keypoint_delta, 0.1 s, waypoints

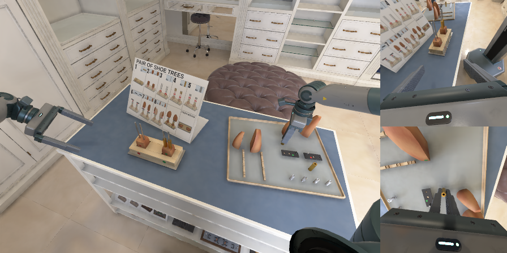R 438 638 533, 0 100 0, 47 0 89, 14. L -426 546 475, 79 62 2, 2 0 -100, 128. Base. Head -19 46. Camera 680, 0 72 69, 100 0 0

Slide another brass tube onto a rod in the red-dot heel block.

R498490500507499507499499494 B500500500
